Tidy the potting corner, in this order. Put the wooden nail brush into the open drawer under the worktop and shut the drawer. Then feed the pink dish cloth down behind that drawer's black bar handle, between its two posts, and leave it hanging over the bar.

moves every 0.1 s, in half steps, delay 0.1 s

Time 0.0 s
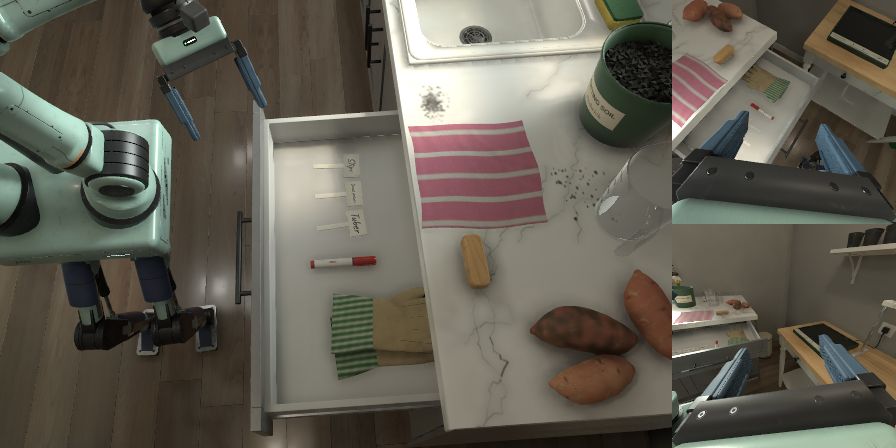C565 R337644290590515460464475410094e273630388 L462650359535576445412506452094e375622361

hold
L514506498500502500500
L537516493500506500495
L568530489500510500500
L591542483502512498494
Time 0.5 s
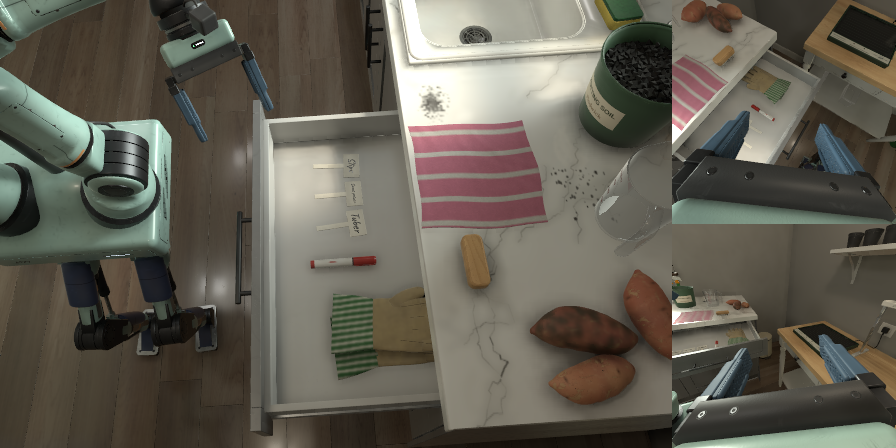C565 R337644290590515460464475410094e273630388 L466651358534576444411506454089e377621362

L605550481502514498500
L612552478502514498497
L614552478500516498500
L614552476500516498497
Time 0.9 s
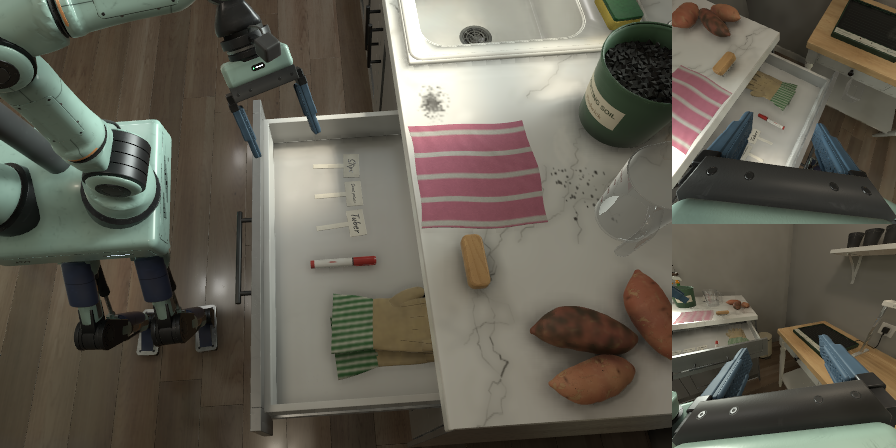C565 R337644290590515460464475410094e273630388 L485660355529576442408507462083e394618365

L612552474500516498500
L611554470502514498500
L611554468502514496500
L611554466501514496495
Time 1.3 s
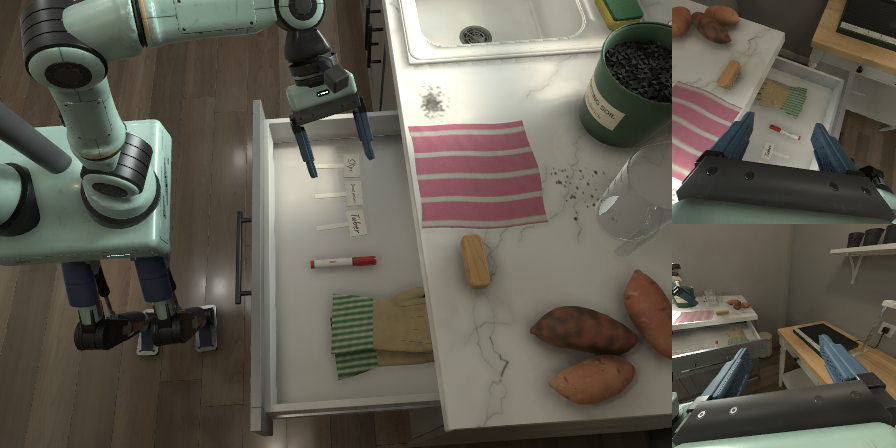C565 R337644290590515460464475410094e273630388 L505670350524577440404507472080e416620367

L609554466501516496500
L610554464500516498500
L608554461500516498500
L608554459500514498496
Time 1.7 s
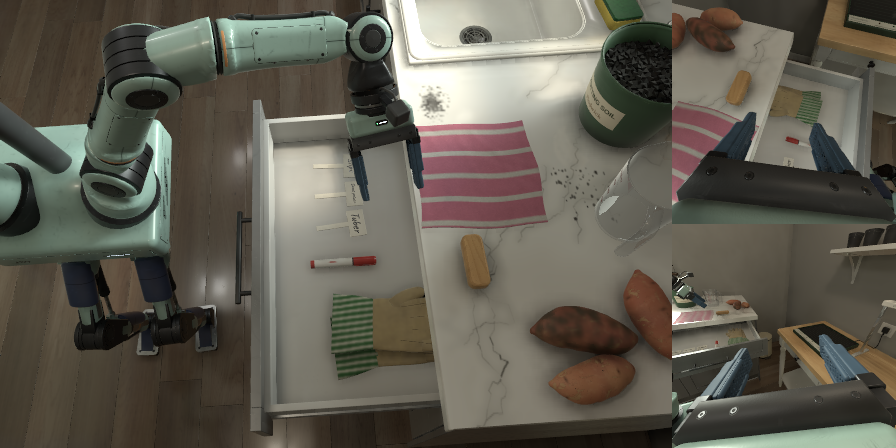C565 R337644290590515460464475410094e273630388 L524679344518577439402509482075e438628365

L604554459500514498500
L602552459500514498500
L587546463500512498500
L571536469500510498500
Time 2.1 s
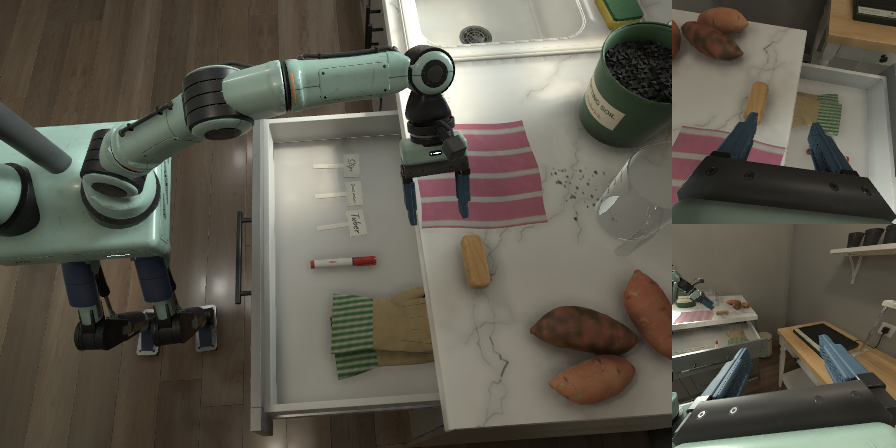C565 R337644290590515460464475410094e273630388 L543689337513577438401509491071e459646364

L545522482
L521510491
L506502499500500498500
hold
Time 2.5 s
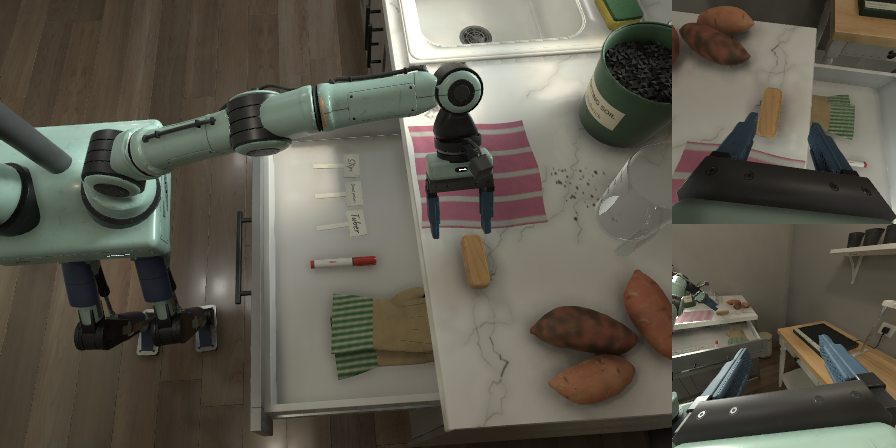C565 R337644290590515460464475410094e273630388 L550693333511577438401510495071e470662367

hold
L504502497500498498503
L518510482501494496500
L534522468501488492495
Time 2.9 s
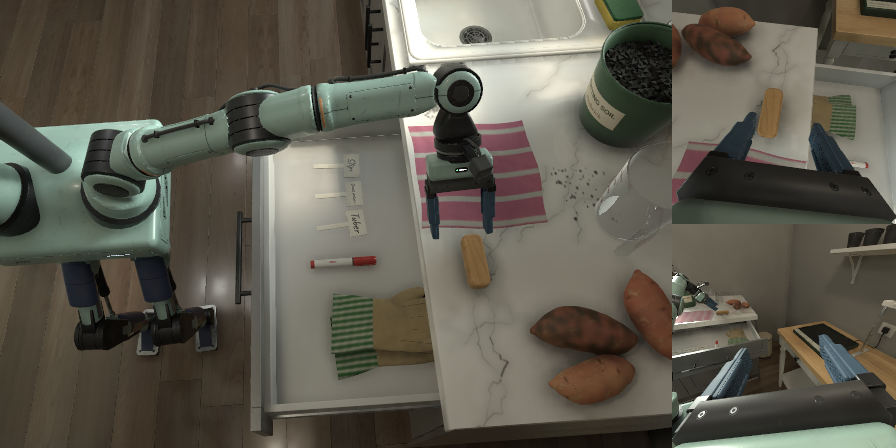C565 R337644290590515460464475410094e273630388 L551693333512577438401511494074e470662367

L541542461501488492500
L535556462501492494495
L524562469499496496495
L515556478498498498495
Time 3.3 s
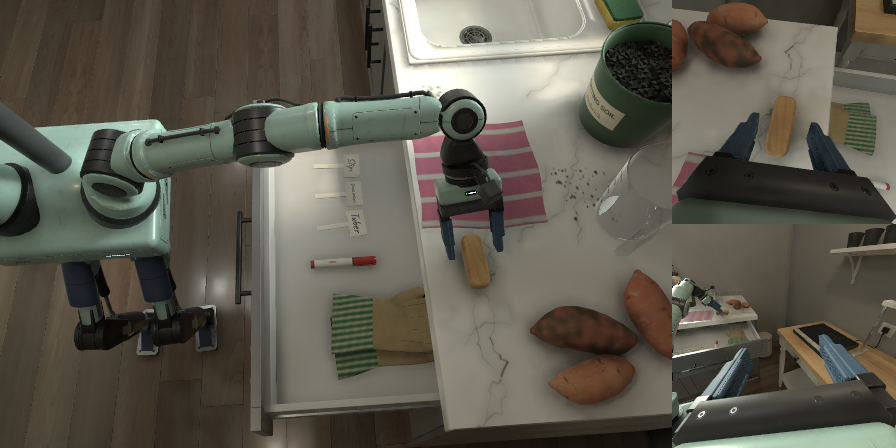C565 R337644290590515460464475410094e273630388 L557701327519577439402515488064e472666364

L508538487500500498496
L503518494500500500500
hold
L500500500500500500495
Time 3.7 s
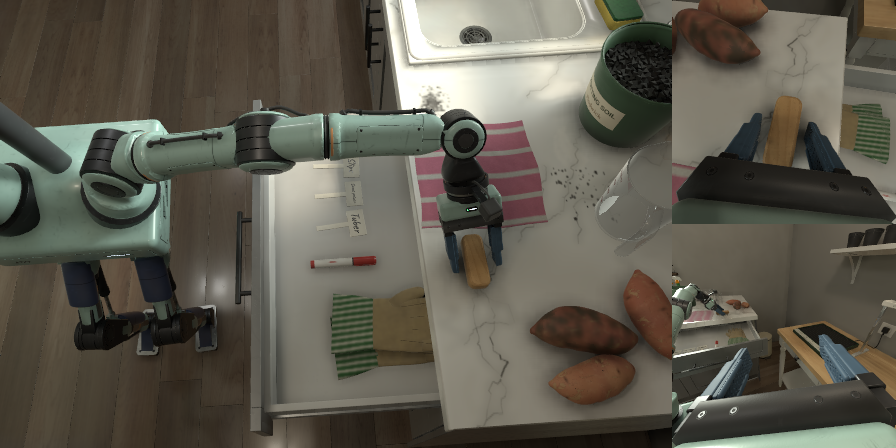C565 R337644290590515460464475410094e273630388 L558707324520577439402516488060e472668362

hold
L500500500500500500495
hold
L500498500500500500495
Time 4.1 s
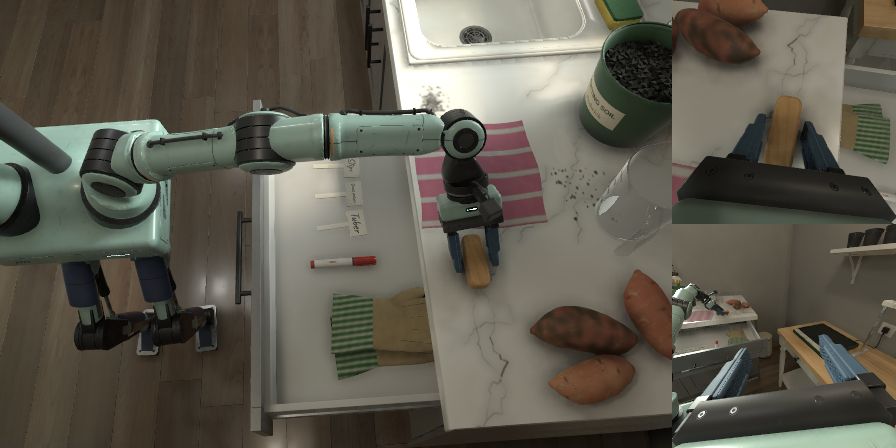C565 R337644290590515460464475410094e273630388 L558707324520577439402516488050e472668362

L500498500
L500500500500500500495
hold
L500500500500500500495
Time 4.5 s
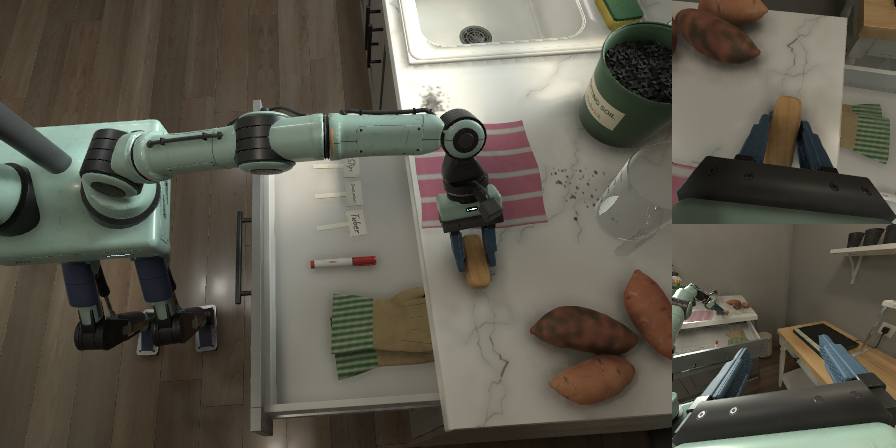C565 R337644290590515460464475410094e273630388 L558707324520577439402516488040e472668362

hold
L500500500500500500495
hold
L500500500500500500495
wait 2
L488474496
L473450490
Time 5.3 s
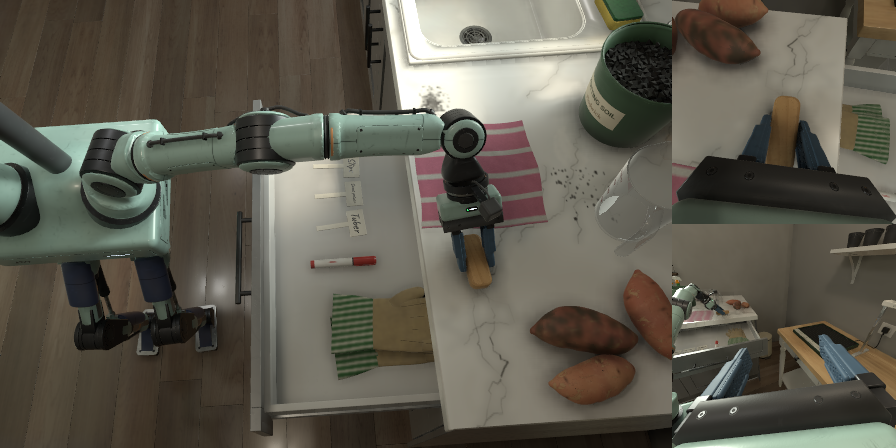C565 R337644290590515460464475410094e273630388 L558707324520577439402516488036e472668362

L443436476500502502500
L414446463501506504500
L394468450501508506500
L384490445501510508500
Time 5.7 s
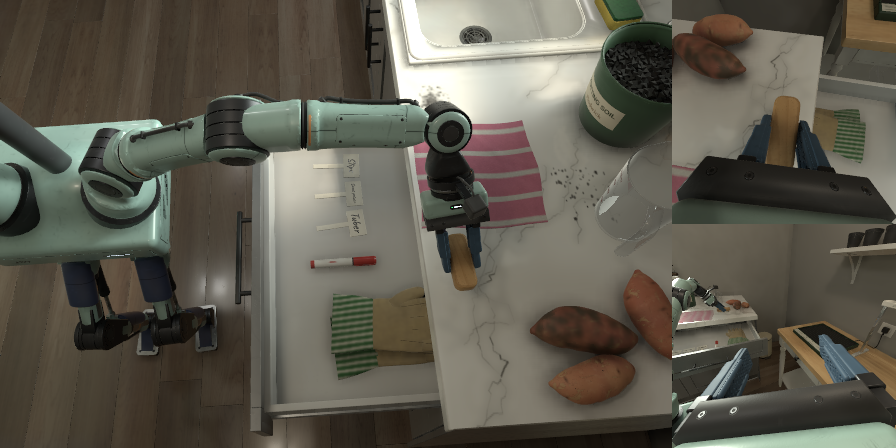C565 R337644290590515460464475410094e273630388 L548697319518577439402514489036e464655358

L378504444499510508500
L378508442499512510500
L378514444501512510500
L380522446501512510500
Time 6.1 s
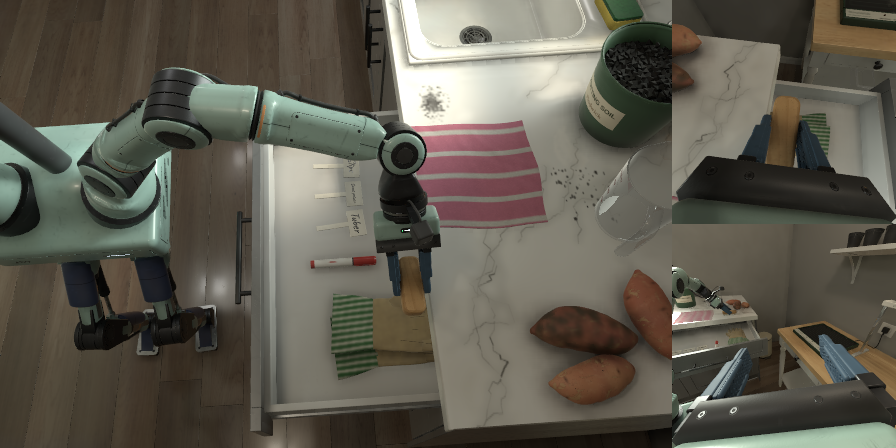C565 R337644290590515460464475410094e273630388 L526697309510577437401510496036e449638355

L383538451
L389552455499504506500
L398568465499498504500
L407582470498494502500
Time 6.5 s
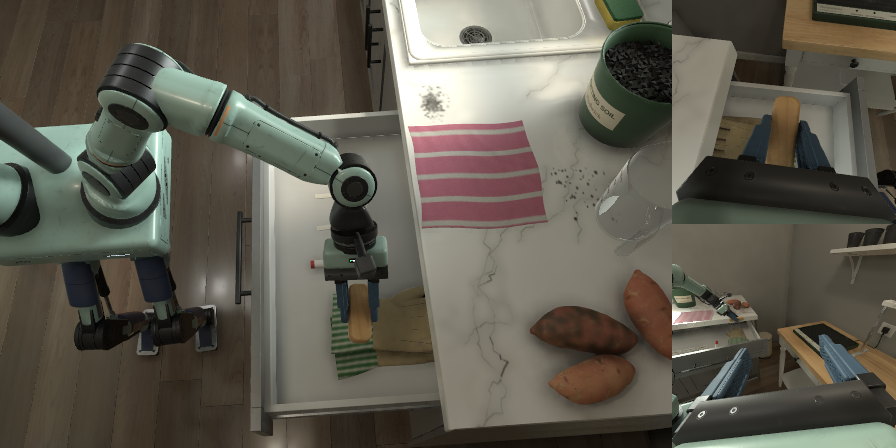C565 R337644290590515460464475410094e273630388 L506704300505577437400506500036e438630357

L416594477498492500500
L422600482498492500500
L433606485
L443610487
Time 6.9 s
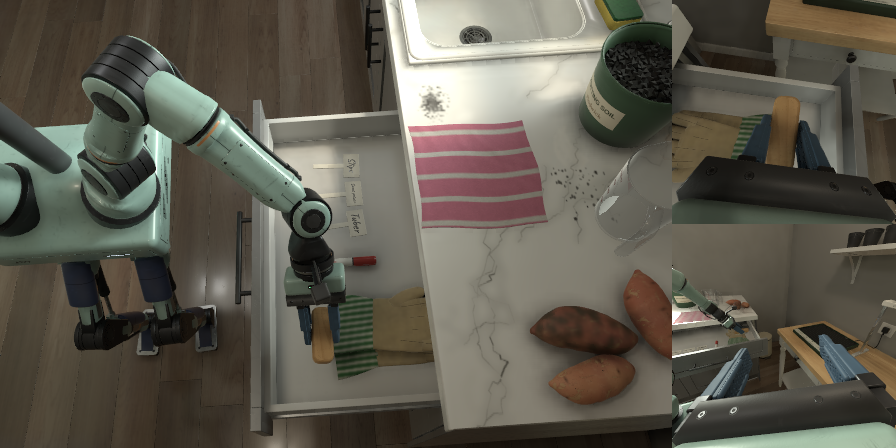C565 R337644290590515460464475410094e273630388 L491721296508576436400506495036e435628358

L463604491502498500500
L478588495
L490568497
L496550499500500500513e530526486
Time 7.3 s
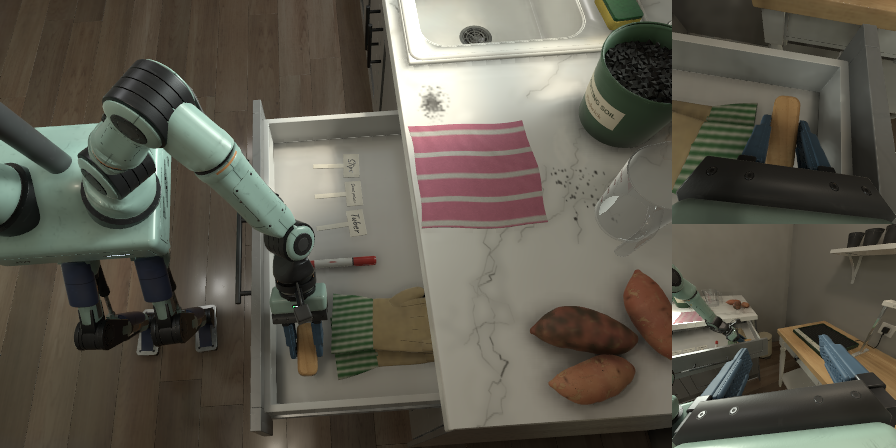C565 R337644290590515460464475410094e273630388 L484739294508577436400505494036e440632353

L498530500
hold
L500502500
hold
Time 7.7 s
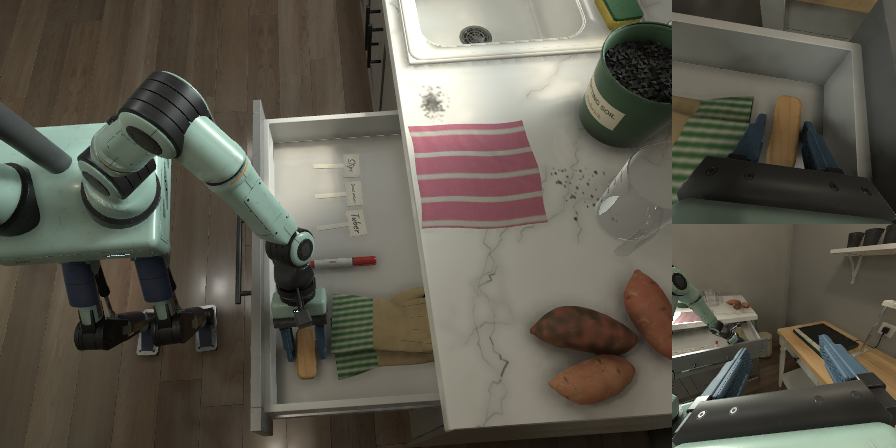C565 R337644290590515460464475410094e273630388 L484744294508577436400505494049e444636351

hold
L500474500500496502500
L500446500502494502500
L500414500501490504500
L496398499503488506497
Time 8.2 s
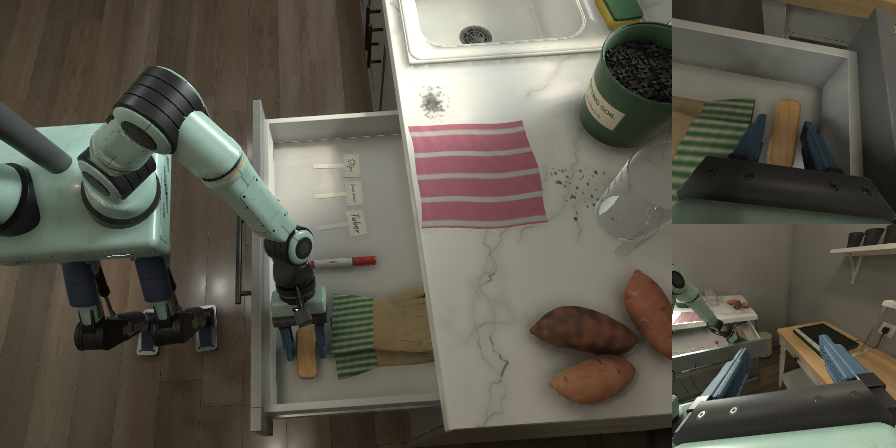C565 R337644290590515460464475410094e273630388 L484740294508577437400505492049e442634353

L482390496503484506500
L461396491505482507495
L431420485503478506500
L410446478503474504495
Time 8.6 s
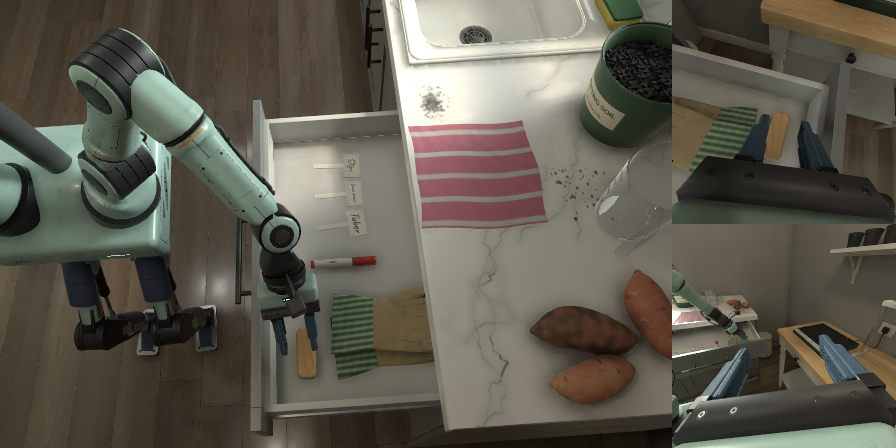C565 R337644290590515460464475410094e273630388 L481722293511578439401501484041e429625361

L394472474504472502500
L391492472502470500495
L398524475502470500500
L414554477502470502495
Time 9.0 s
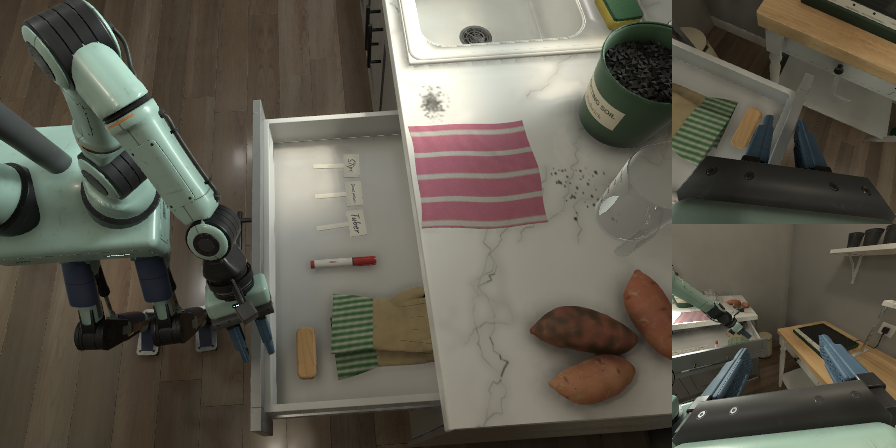C565 R337644290590515460464475410094e273630388 L464714289520580443405500468031e416620368

L446584483502474502500
L471598488500478502495
L491590495500484502500
L497570496500490500495
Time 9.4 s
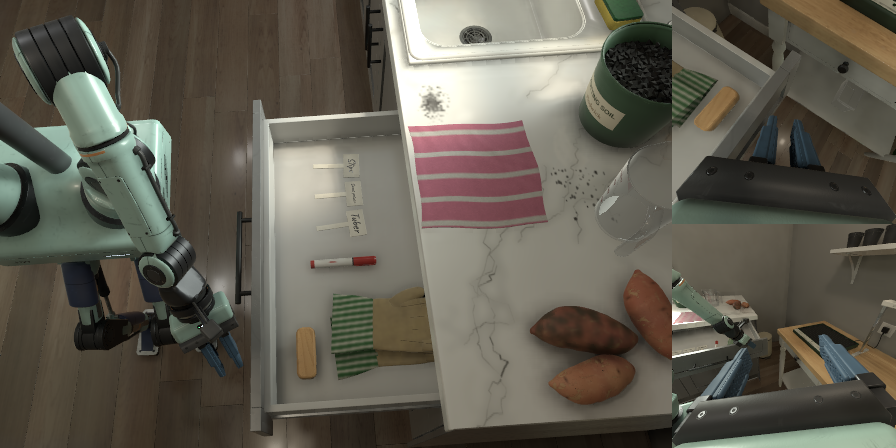C565 R337644290590515460464475410094e273630388 L453727286529580448412500452021e419621360

L498540498500494500500
L498518500500498500495
L500504500
L502500500500500500497
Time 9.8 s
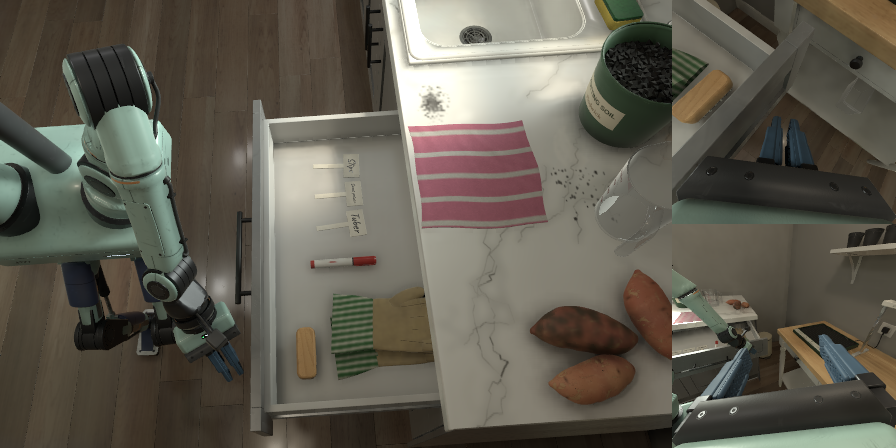C565 R337644290590515460464475410094e273630388 L452736285531580449415500448011e429626355

hold
L500500500500500500497
hold
L504500501500498500500
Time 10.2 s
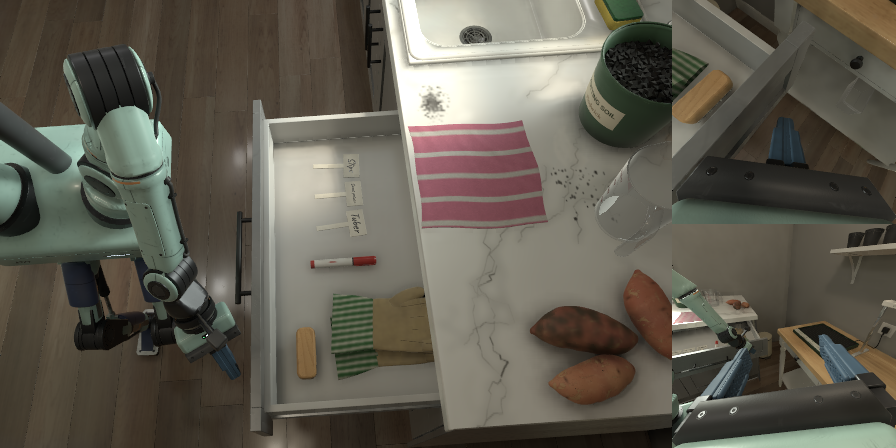C565 R337644290590515460464475410094e273630388 L452736285531580449415500448000e429626355

L530502502498490498500
L562502502497480496500
L594504504495470495500
L612504504495464495500
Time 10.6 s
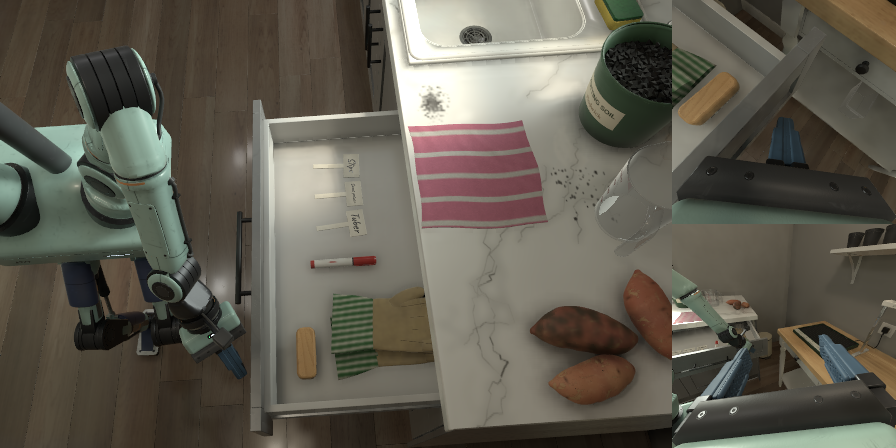C565 R337644290590515460464475410094e273630388 L457737285534580450418500443000e431627355

L636506507495458493500
L640508510495458493500
L634508509495460493500
L628506508495460493500
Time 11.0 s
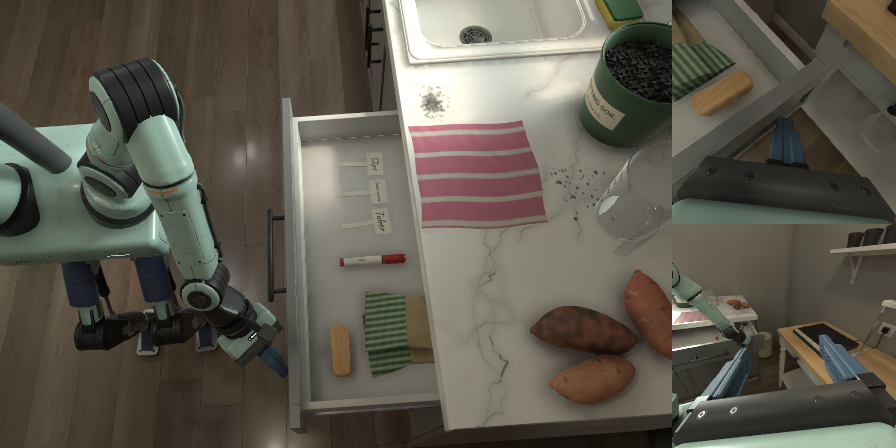C565 R337644290590515460464475410094e273630388 L477737286547577457432500426000e437631353

L628506508495466491500
L630506509495470491500
L630506511495474491500e549542492
L628506508495474491500e549546492
